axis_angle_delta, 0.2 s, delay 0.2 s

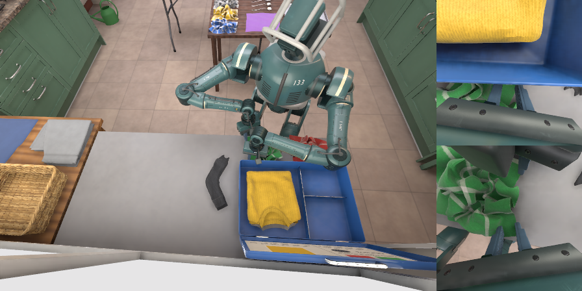R 283 -68 798, 17 18 -97, 73 -68 0, 25. L 388 -4 795, 10 2 -99, 21 -98 0, 26. Base. Camera 804 50 1725, -39 -24 -89, -43 90 -5

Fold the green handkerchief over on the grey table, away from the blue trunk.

right position: 0.0 0.1 -0.5
left position: 0.0 0.0 -0.3
base: 0.0 0.0 0.0
